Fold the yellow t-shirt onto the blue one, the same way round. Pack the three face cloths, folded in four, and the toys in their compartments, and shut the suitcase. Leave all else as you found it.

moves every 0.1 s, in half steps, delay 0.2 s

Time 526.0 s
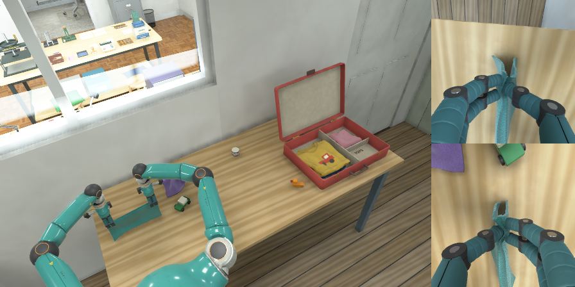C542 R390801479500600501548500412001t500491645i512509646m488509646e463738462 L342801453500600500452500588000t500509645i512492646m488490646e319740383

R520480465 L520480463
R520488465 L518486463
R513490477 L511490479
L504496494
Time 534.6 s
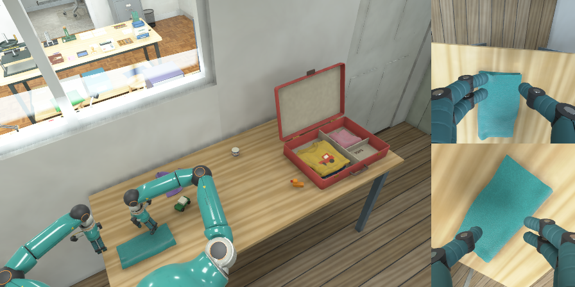C542 R389801441500600500593500463055t500463645i512535646m488535647e461735460 L344791420500600500452500588040t500529646i512472647m488472647e305731356

R490524493500466500500
R492526495500466500500
R492528495500468500500
R492528495500468500500
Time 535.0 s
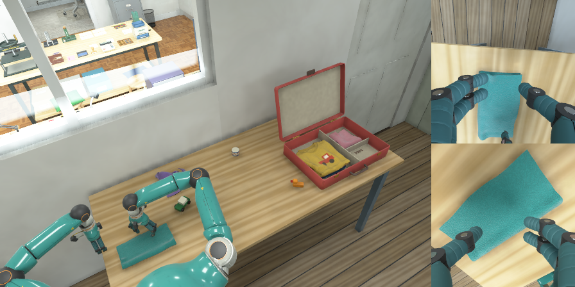C542 R386807439500600500600500492055t500463645i512535646m488535647e457740461 L344791420500600500452500588040t500529646i512472647m488472647e305731356

R492530495502468500500
R492530497502466500500
R492532495500466500500
R492534497500468500500
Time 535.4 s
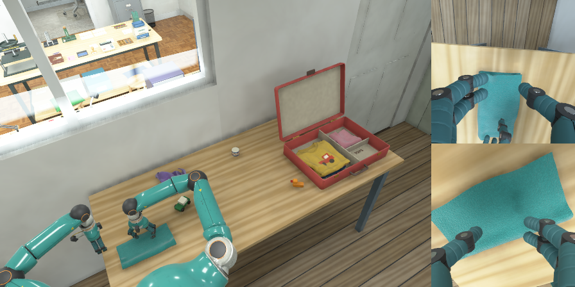C542 R384812438500600500599500514055t500463645i512535646m488535647e455743461 L344791420500600500452500588040t500529646i512472647m488472647e305731356

R494540496500468500500
R494542496500468500500
R496528498500480500500
hold
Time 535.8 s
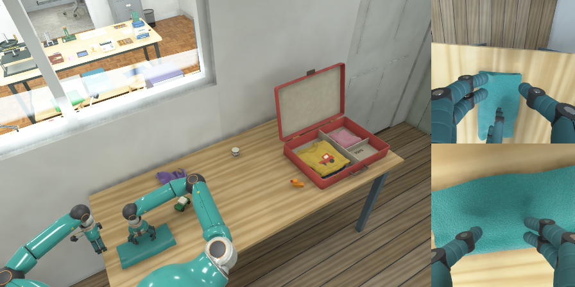C542 R383820437500600500592500538055t500463645i512535646m488535647e453748461 L344791420500600500452500588040t500529646i512472647m488472647e305731356

hold
hold
R500504500
R500514500
R500522498
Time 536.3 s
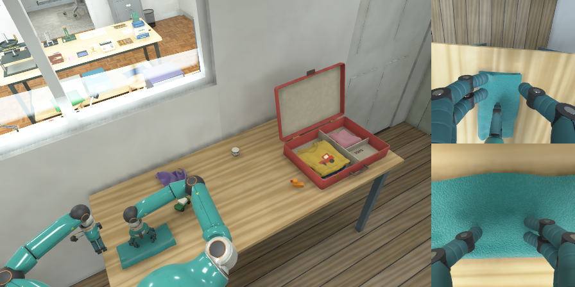C542 R382824437499600500589500547055t500463645i512535646m488535647e452751461 L344791420500600500452500588040t500529646i512472647m488472647e305731356

R500524498500500498500
R500520500
R500512500
R502510500i500500501
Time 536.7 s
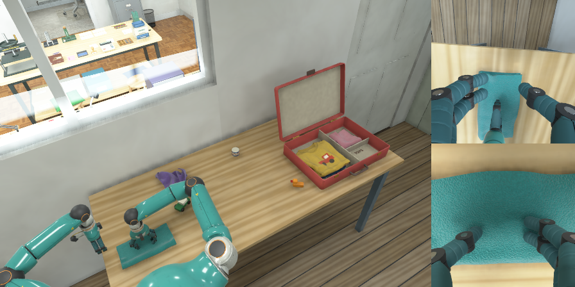C542 R382828436500600500589500547055t500463645i512535646m488535647e451753461 L344791420500600500452500588040t500529646i512472647m488472647e305731356

hold
R502508500
hold
R502506500
Ri500501500
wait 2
Rt500505500i500495500m500495500
hold
R502508500
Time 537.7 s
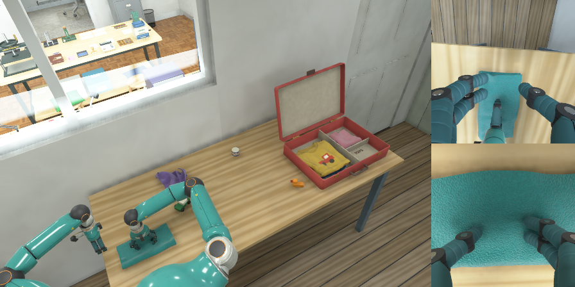C542 R382828436500600500589500547055t500463645i512535646m488535646e451753461 L344791419500600500452500588040t500529646i512472647m488472647e305731356

Rt500505500i500495500m500495500
Rt500505500i500495500
Rt500505500i500495500m500495500
R500506500t500505500i500495500
Rt500505500i500495500m500495500
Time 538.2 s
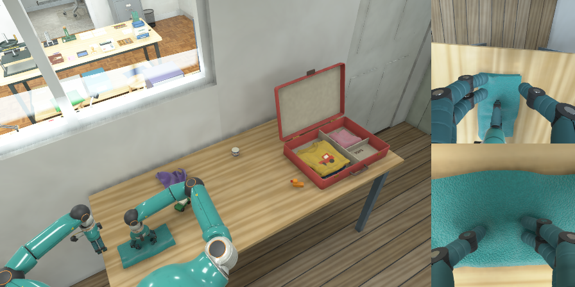C542 R382828436500600500589500547045t500469645i512531646m488531646e451753461 L344791419500600500452500588040t500529646i512472647m488472647e305731356

Rt500505500i500495500
Rt500505500i500495500m500495500
R502508500t500505500i500495500
Rt500505500i500495500m500496500
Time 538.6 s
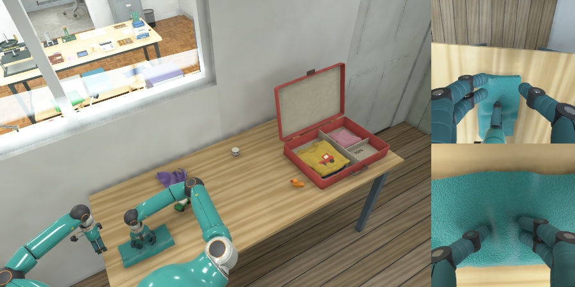C542 R382828436500600500589500547036t500473645i512527646m488527646e451753461 L344791419500600500452500588040t500529646i512472647m488472647e305731356

Rt500505500i500495500m500496500
Rt500505500i500495500m500496500
Rt500505500i500495500m500496500
Rt500505500i500495500m500496500
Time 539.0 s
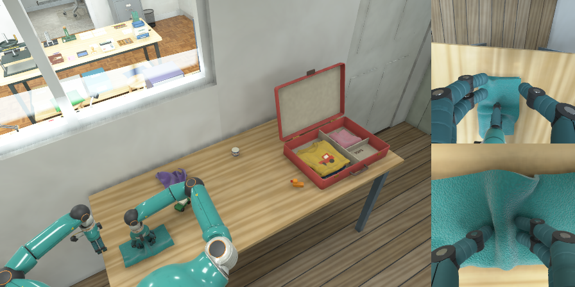C542 R382828436500600500589500547028t500478646i512522646m488524646e451753461 L344791419500600500452500588040t500529646i512472647m488472647e305731356

Rt500505500i500495500m500496501
Rt500505500i500495500m500496501
Rt500505500i500495500m500496500
Rt500506500i500495500m500495500
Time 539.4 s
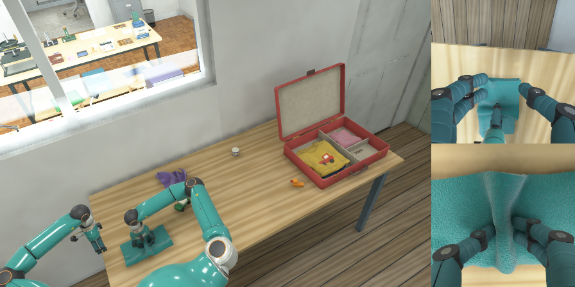C542 R382828436500600500589500547020t500482646i512519647m488520646e451753461 L344791419500600500452500588040t500529646i512472647m488472647e305731356

R500506500t500506500i500494500m500494500
Rt500501500i500494500
R502508502t500500499i500493499m500494499
Ri500493499m500493499
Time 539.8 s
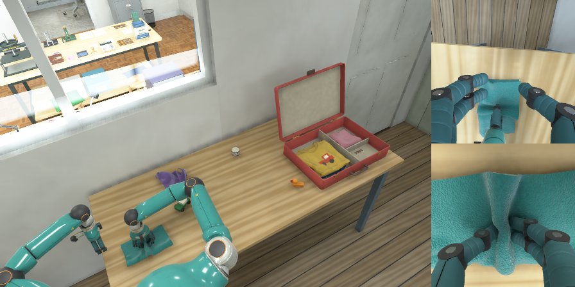C542 R382828436500600500589500547012t500487647i512515647m488517647e451753461 L344791419500600500452500588040t500529646i512472647m488472647e305731356

Ri500493499
Ri500498499m500494499
Rm500494499
hold
R500506500t500512495i500490496m500491496
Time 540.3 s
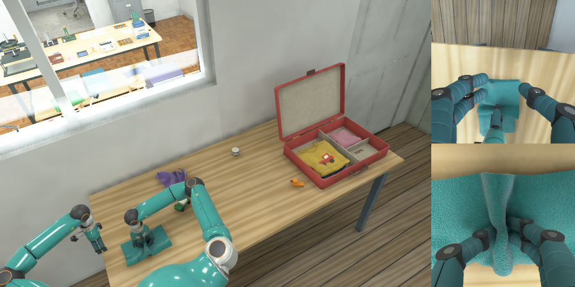C542 R382828437500600500589500547010t500485646i512512647m488512647e451753461 L344791419500600500452500588040t500529646i512472647m488472647e305731356

Rt500522489i500481492m500483492
Rt500530483i500475488m500477488
R500506500
R500508500t500528484
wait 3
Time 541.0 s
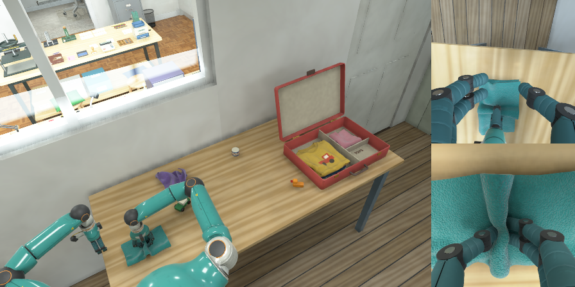C542 R382828436500600500589500547005t500487645i512509646m488510646e451753461 L344791419500600500452500588040t500529646i512472647m488472647e305731356

hold
hold
hold
hold
hold
hold
hold
hold
R502508500
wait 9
R500478500
R502456500
R502446500
R502444500
R500440500
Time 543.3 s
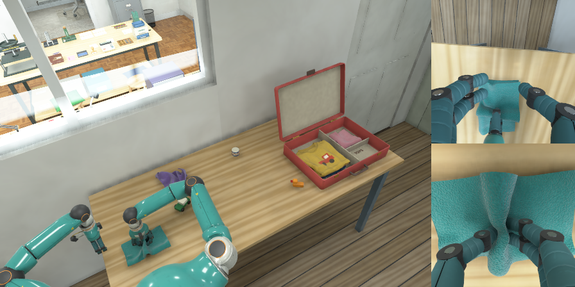C542 R382824437500600500589500546005t500487645i512509646m488510646e452751461 L344791420500600500452500588040t500529646i512472647m488472647e305731356

R500436500
R502436502
R502436502
R502440502
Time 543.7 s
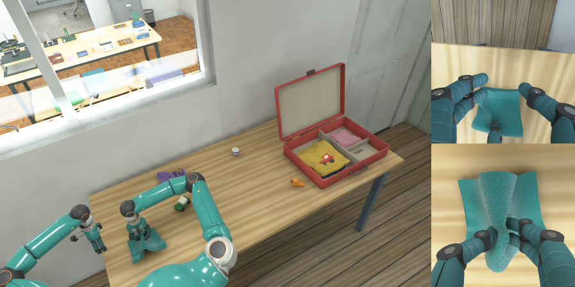C542 R383810437500600500589500547005t500487645i512509646m488510646e453744460 L344791420500600500452500588040t500529646i512472647m488472647e305731356

R502444502500502500500
R502454504500504500500
R502462504500508500500
R504468504500520500500
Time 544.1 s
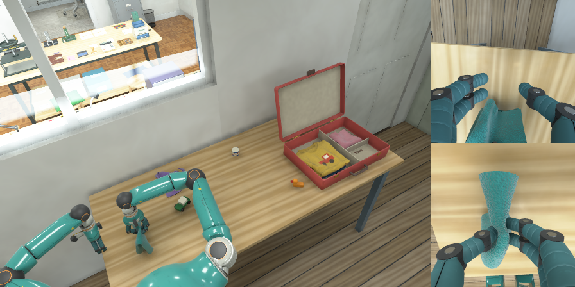C542 R383797437500600500589500546005t500487645i512509646m488510646e455737459 L344791420500600500452500588040t500529646i512472647m488472647e305731356

R506472506500530500500e510476495
R509474509500532500500
R511474511500532500500
R513478511498534500500
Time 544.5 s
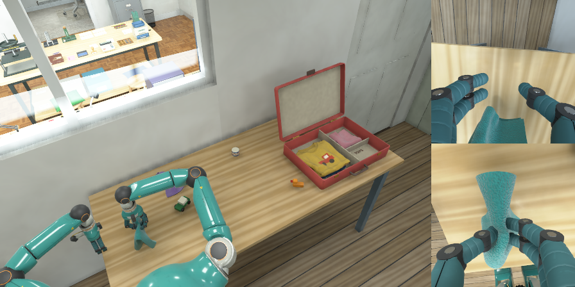C542 R384790438500600500594500533005t500487645i512509646m488510646e456733458 L344791420500600500452500588040t500529646i512472647m488472647e305731356

R515476513500534502500
R517476515500532500500
R519478517500532500500
R519478519500534500500
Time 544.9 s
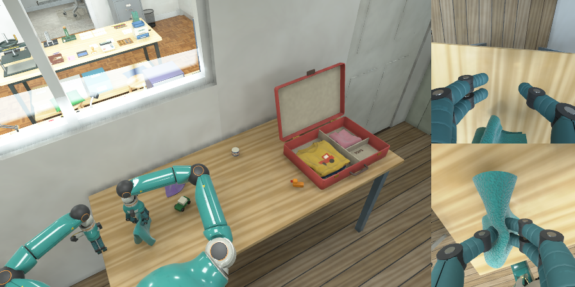C542 R387784441500600500600500508005t500488645i512509646m488510646e460729458 L344791420500600500452500588040t500529646i512472647m488472647e305731356

R521478519500534500500
R523480523500532500500
R525482522500532500500
R528484524500534500500
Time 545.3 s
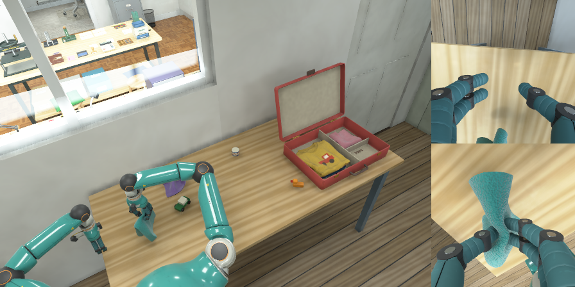C542 R391779445500600500599500483004t500488645i512509646m488510646e465727458 L344791420500600500452500588040t500529646i512472647m488472647e305731356

R530484526500534500500
R532484528500532500500e534488498
R532486530500532500500e536490498
R534488530500534500500e534492498
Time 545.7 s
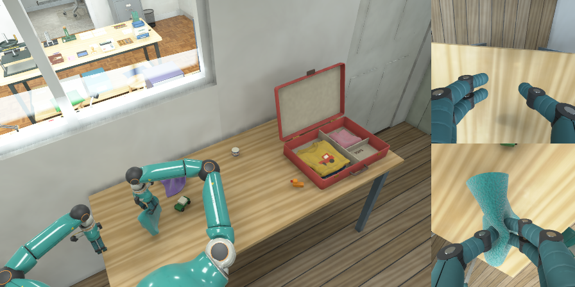C542 R397775451500600500591500459004t500488645i512508646m488510646e471725458 L344791420500600500452500588040t500529646i512472647m488472647e305731356

R536488532500534500500
R536490534500532500500
R538492536500532500500
R540494535500534500500
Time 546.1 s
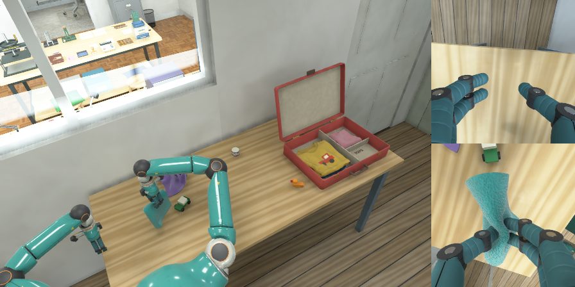C542 R405772457500600500578500438004t500488645i512508646m488510646e479723458 L344791420500600500452500588040t500529646i512472647m488472647e305731356

R540494535500534500500
R540496537500534500500
R538498536500530500500
R525500522500518500500
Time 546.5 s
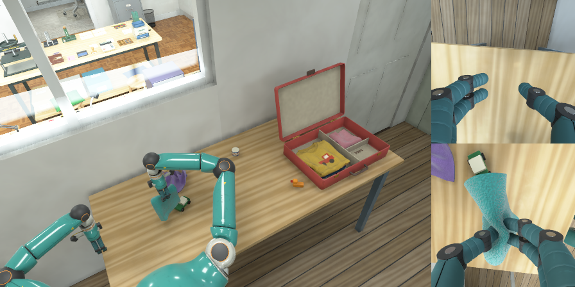C542 R413771465500600500560500420004t500488644i512508646m488510646e487723458 L344791420500600500452500588040t500529646i512472647m488472647e305731356

R508500507
hold
hold
hold
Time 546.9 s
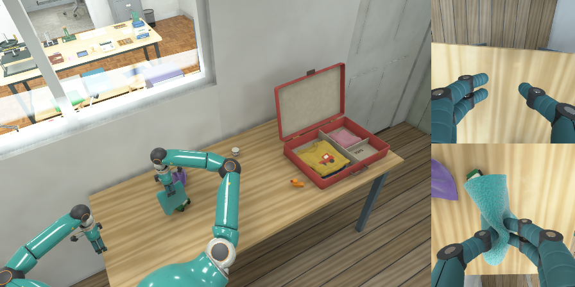C542 R419771470500600500548500412004t500488644i512508646m488510646e492724457 L344791420500600500452500588040t500529646i512472647m488472647e305731356

hold
hold
R500500500500502500500
hold
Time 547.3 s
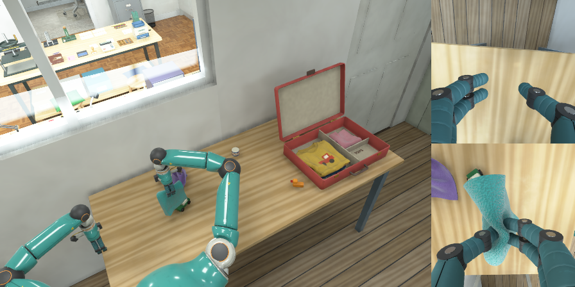C542 R419771470500600500548500412004t500488644i512508646m488510646e492724457 L344791420500600500452500588040t500529646i512472647m488472647e305731356

hold
hold
hold
hold
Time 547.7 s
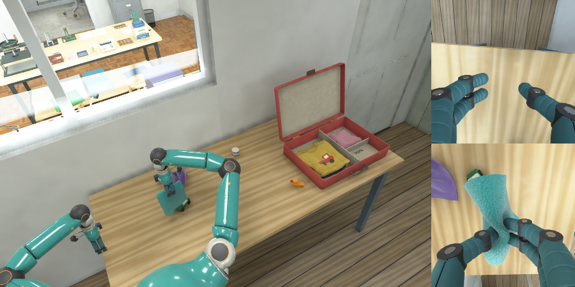C542 R419771470500600500548500412004t500488644i512508646m488510646e492724457 L344791420500600500452500588040t500529646i512472647m488472647e305731356

hold
hold
hold
B500499500
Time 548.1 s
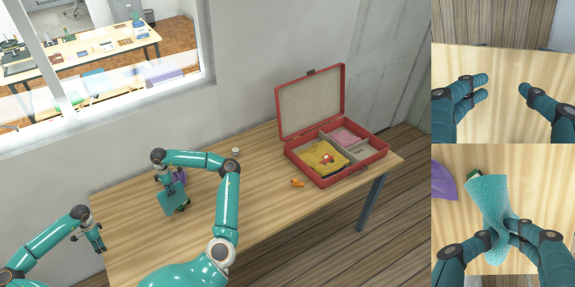C542 R419771470500600500548500412004t500488644i512508646m488510646e492724457 L344791420500600500452500588040t500529646i512472647m488472647e305731356

B500497500
B500496500
B500495500
B500494500
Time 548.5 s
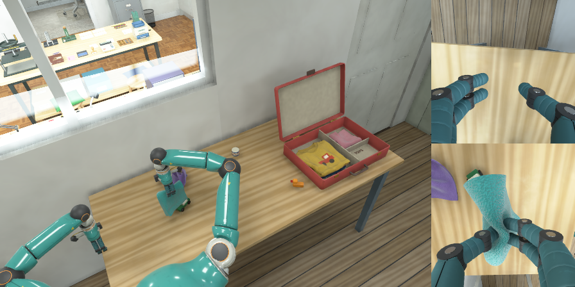C542 R419771471500600500548500412004t500488644i512508646m488510646e493724458 L344791420500600500452500588040t500529646i512472647m488472647e306731356

B499493500
B499491500
B499490500
B500489500
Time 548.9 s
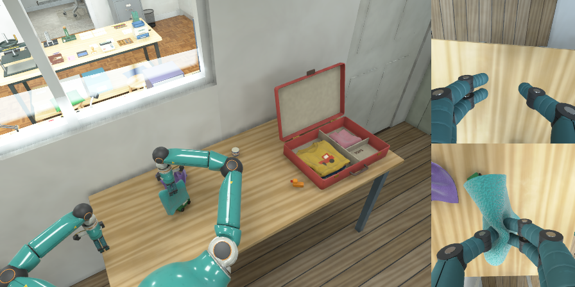C542 R421771472500600500548500412004t500488644i512508646m488510646e494724459 L346791421500600500452500588040t500529646i512472647m488472647e308731357

B500488500
B499486500
B499485500
B499484500
